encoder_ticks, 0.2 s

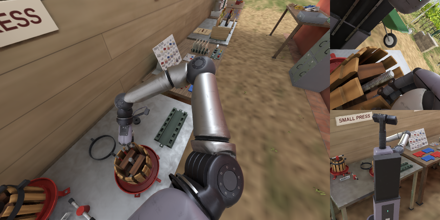R joints 120 42 50 113 -33 -63 -97, 348 -54 221, -1 2 -100, -74 68 2, 4, tips 12 30 104, 20 46 105, 5 47 105, -9 37 47. Torso joints 846. Base. Head -40 52. Camera 109 -50 712, 47 -39 -79, -64 -77 0
3409,2526,2616,3334,1669,1336,946,4,12,30,104,20,46,105,5,47,105,-9,37,47,846,0,0,2048,1594,2640

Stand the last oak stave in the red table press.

3401,2524,2612,3333,1663,1344,941,0,14,42,101,19,40,103,5,43,103,-9,37,47,846,0,0,2048,1594,2641
